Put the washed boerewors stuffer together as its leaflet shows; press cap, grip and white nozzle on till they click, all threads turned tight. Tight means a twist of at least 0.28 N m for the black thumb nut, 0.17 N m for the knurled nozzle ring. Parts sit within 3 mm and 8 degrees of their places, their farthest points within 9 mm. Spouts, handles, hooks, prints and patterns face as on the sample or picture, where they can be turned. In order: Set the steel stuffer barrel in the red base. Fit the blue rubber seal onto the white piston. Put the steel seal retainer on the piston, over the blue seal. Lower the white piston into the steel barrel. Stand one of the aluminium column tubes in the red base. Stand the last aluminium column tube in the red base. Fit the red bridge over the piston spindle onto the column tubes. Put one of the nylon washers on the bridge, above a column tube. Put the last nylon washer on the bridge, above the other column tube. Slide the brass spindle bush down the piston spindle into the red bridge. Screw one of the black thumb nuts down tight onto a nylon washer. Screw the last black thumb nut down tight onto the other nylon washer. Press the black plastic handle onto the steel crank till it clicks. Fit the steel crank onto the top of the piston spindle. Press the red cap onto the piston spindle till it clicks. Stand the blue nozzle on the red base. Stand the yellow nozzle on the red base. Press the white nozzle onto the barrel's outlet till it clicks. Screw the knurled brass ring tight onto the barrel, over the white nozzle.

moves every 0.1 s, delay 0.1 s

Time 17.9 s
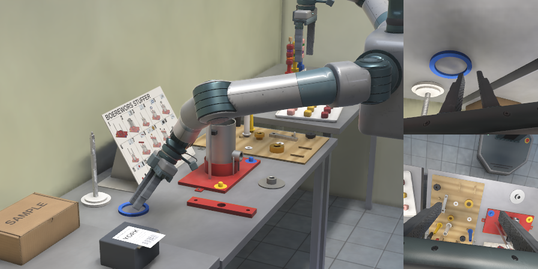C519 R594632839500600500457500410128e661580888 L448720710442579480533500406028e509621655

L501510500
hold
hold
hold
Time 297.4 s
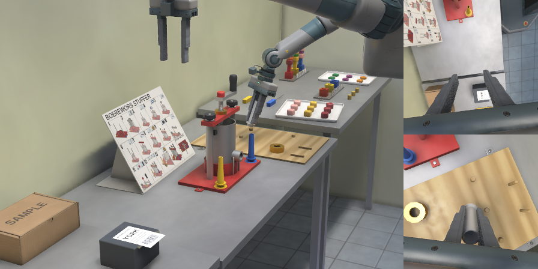C519 R550705874469594489448493585023e642595886 L481605705500600500589500454057e523535630

R514501449494480514500
R515501445493481515500
R514501440491483516500
R513501434489487517500
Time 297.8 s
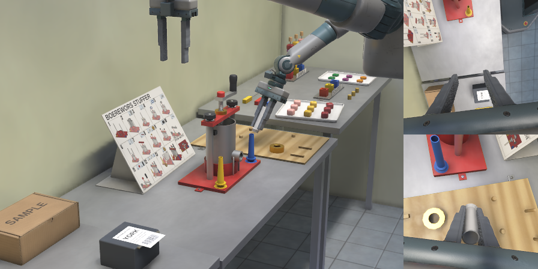C519 R554706857458587474431489572023e651598887 L481605705500600500589500454057e523535630

R512501429488491518500
R510501427486497519500
R507501427484502519500
R505501430484506518500e512535486
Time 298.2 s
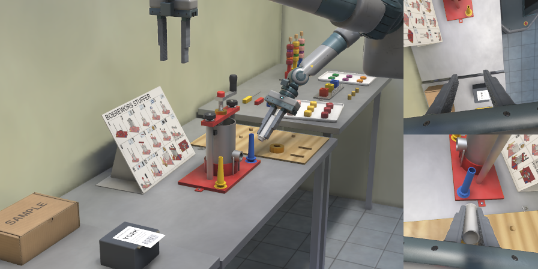C519 R557706834445573458428484567023e658605886 L481605705500600500589500454057e523535630

R503500433484509517500e505534485
R501498438485512516500e499532484
R500499445487515515500e497535481
R497498453490517514500
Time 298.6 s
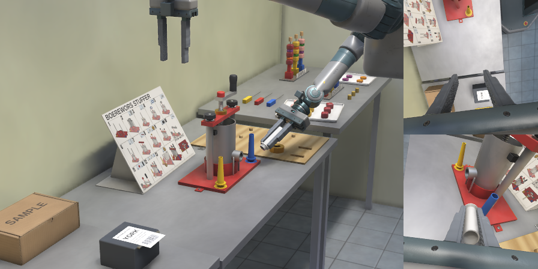C519 R558707813428552454438484577023e661616881 L481605705500600500589500454057e523535630

R496499461491519514500
R496499466492520513500
R496499470493521513500
R495499474494521512500
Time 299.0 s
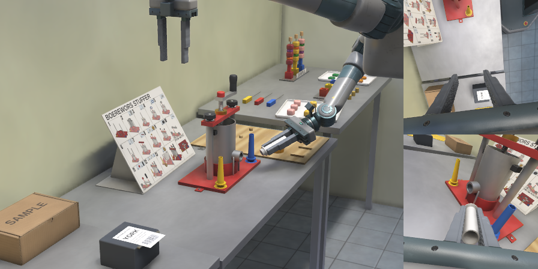C519 R556707799413536466459484590023e661629873 L481605705500600500589500454057e523535630

R495499476495522511500
R494499478495522511500
R495499480496523510500e498546451
R495499481496523510500e497544447
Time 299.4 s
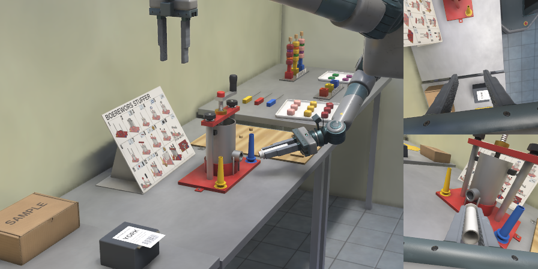C519 R554707791403522487484486598023e662644860 L481605705500600500589500454057e523535630

R495499483496524510500e496542444
R496500483496524510500e495539440
R496500484496524510500
R495499485496523509500
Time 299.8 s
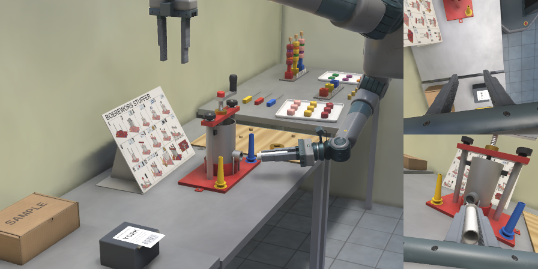C519 R552707785401511513512491599023e661658842 L481605705500600500589500454057e523535631

R492499487497523509500
R485499492497521508500
R479500497497519508500
R477500503498513505500
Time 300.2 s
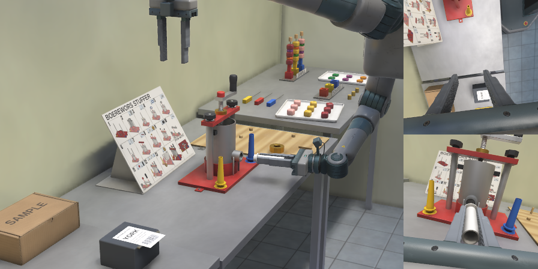C519 R548707782407502537537497593023e657668821 L481605705500600500589500454057e523535631

R480500506498508503500
R487499506
hold
hold
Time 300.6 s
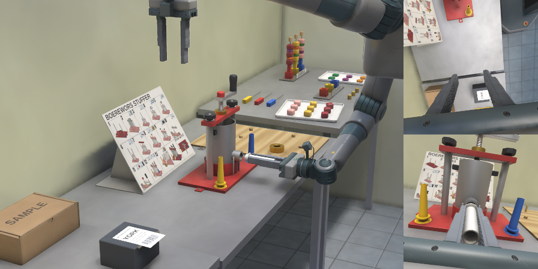C519 R542707783411499546546500589023e651671811 L481605705500600500589500454057e523535631

hold
hold
hold
hold
